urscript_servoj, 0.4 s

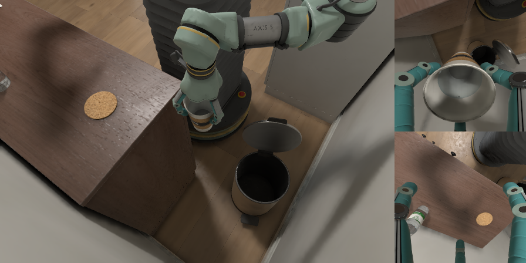R joints 116 44 -96 108 -109 118 114, 449 -217 1135, 0 0 -100, 0 100 0, 142, tips 0 -82 147, 71 41 147, -71 41 147. L joints 68 58 -68 107 118 -115 99, 470 326 930, 2 -3 -100, -97 -25 -1, 70, tips 0 44 147, 38 -21 147, -36 -21 146. Torso joints 390. Camera 750 545 1480, -35 -31 -88, -56 82 -6
servoj([2.0233, 0.7755, -1.6805, 1.8808, -1.8950, 2.0574, 1.9841]) # right
rq_move(0) # right
set_thumb([0.000, -0.082, 0.147]) # right
set_index([0.071, 0.041, 0.147]) # right
set_middle([-0.071, 0.041, 0.147]) # right
servoj([1.1917, 1.0070, -1.1926, 1.8597, 2.0634, -2.0143, 1.7263]) # left
rq_move(129) # left
set_thumb([0.000, 0.044, 0.147]) # left
set_index([0.038, -0.021, 0.147]) # left
set_middle([-0.036, -0.021, 0.146]) # left
set_torso([0.390])

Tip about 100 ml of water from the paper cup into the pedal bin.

servoj([2.0245, 0.7750, -1.6807, 1.8796, -1.8947, 2.0580, 1.9830]) # right
servoj([0.9641, 1.0907, -1.1023, 1.7631, 1.8863, -1.9000, 1.1057]) # left
rq_move(156) # left
set_thumb([0.000, 0.040, 0.146]) # left
set_index([0.032, -0.018, 0.146]) # left
set_middle([-0.030, -0.016, 0.145]) # left
